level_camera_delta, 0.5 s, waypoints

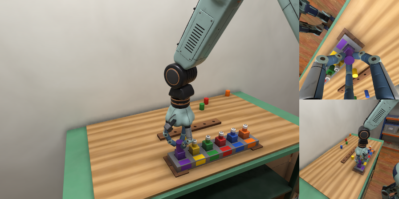R 80 421 542, 0 100 1, -50 -1 87, 20, tips 0 -18 145, 16 9 146, -16 9 146. Base. Camera 1376, -3 42 91, 100 6 0

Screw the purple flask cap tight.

R500500500499628502485t500519490i475486483m525486484 B500500500
